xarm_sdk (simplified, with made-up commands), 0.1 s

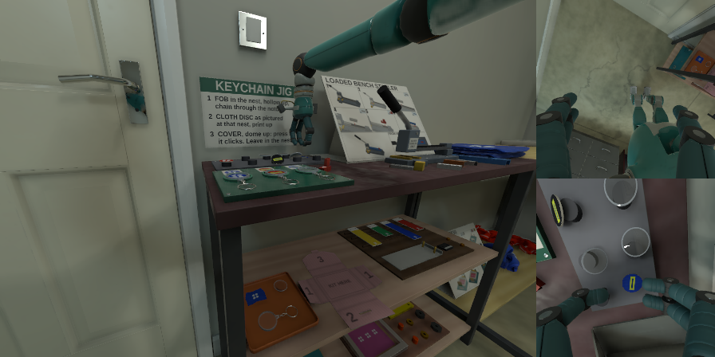R 510 -582 50, -1 1 -100, 83 -56 -1, 40, tips 0 -29 129, 12 28 130, -12 28 131. L 374 231 271, 0 0 -100, 0 -100 0, 126, tips 0 75 145, 12 -74 147, -12 -74 147. Base. Head -46 15. Camera 163 -67 97, 67 -69 -25, -72 -70 0
right.set_servo_cartesian([509.8, -581.6, 49.5, -179.6, -0.1, 55.9])
right.set_gripper_position(272)
right.move_thumb(0.0, -29.4, 129.2)
right.move_index(11.5, 27.7, 130.4)
right.move_middle(-11.5, 28.4, 130.7)
left.set_servo_cartesian([373.5, 231.4, 271.3, 180.0, 0.1, 0.0])
left.set_gripper_position(850)
left.move_thumb(0.0, 75.1, 145.4)
left.move_index(11.5, -74.1, 146.5)
left.move_middle(-11.5, -74.1, 146.5)
base.move(0.0, 0.0, 0.0)
head.move(-45.8, 14.6)

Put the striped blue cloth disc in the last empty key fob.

right.set_servo_cartesian([512.8, -594.1, 36.7, -180.1, 0.0, 51.8])
right.set_gripper_position(268)
right.move_thumb(0.0, -29.5, 129.2)
right.move_index(11.5, 27.0, 130.1)
right.move_middle(-11.5, 28.3, 130.0)
left.set_servo_cartesian([373.4, 231.4, 271.4, 180.0, 0.1, 0.0])
base.move(0.0, -0.1, 0.0)
head.move(-45.6, 14.6)
